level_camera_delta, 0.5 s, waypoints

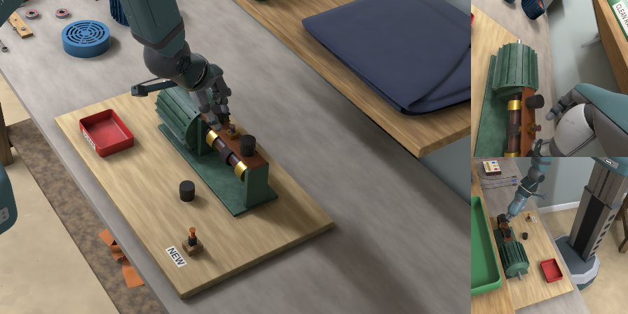R 2 926 1118, 36 93 -10, 24 1 97, 24, tips 15 20 124, 15 74 126, 7 44 74. Camera 1979, 2 68 74, 100 -3 0

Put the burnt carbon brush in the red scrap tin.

R520503513501494492501t500500500i500500500m500500500
